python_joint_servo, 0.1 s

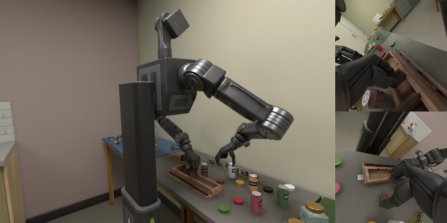R joints 39 45 -74 101 89 -70 -88, 326 -128 952, 0 0 -100, -67 74 0, 58, tips 13 4 105, 20 74 106, 5 75 105, -8 34 56, -18 33 50. L joints 37 42 -102 110 38 -24 -13, 236 24 888, 5 -10 -99, 7 99 -10, 0, tips 12 -33 104, 18 -45 105, 5 -44 105, -8 -34 48, -16 -29 51. Torso joints 938. Base. Camera -426 -726 1341, 55 83 -11, 83 -56 -3
right.servo_j([0.676, 0.792, -1.295, 1.768, 1.560, -1.223, -1.538])
right.gripper.move(0.058)
right.move_thumb(0.013, 0.004, 0.105)
right.move_index(0.020, 0.074, 0.106)
right.move_middle(0.005, 0.075, 0.105)
right.move_ring(-0.008, 0.034, 0.056)
right.move_little(-0.018, 0.033, 0.050)
left.servo_j([0.637, 0.727, -1.777, 1.916, 0.655, -0.411, -0.231])
left.gripper.move(0.000)
left.move_thumb(0.012, -0.033, 0.104)
left.move_index(0.018, -0.045, 0.105)
left.move_middle(0.005, -0.044, 0.105)
left.move_ring(-0.008, -0.034, 0.048)
left.move_little(-0.016, -0.029, 0.051)
torso.move(0.938)
base.move(0.000, 0.000, 0.000)

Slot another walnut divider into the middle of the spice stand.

right.servo_j([0.676, 0.793, -1.296, 1.769, 1.559, -1.222, -1.538])
right.move_index(0.020, 0.074, 0.105)
right.move_little(-0.017, 0.033, 0.050)
left.servo_j([0.684, 0.703, -1.828, 1.871, 0.747, -0.374, -0.259])
left.move_thumb(0.017, -0.064, 0.084)
left.move_index(0.016, -0.028, 0.096)
left.move_middle(0.004, -0.026, 0.094)
left.move_ring(-0.008, -0.034, 0.049)
left.move_little(-0.015, -0.030, 0.051)
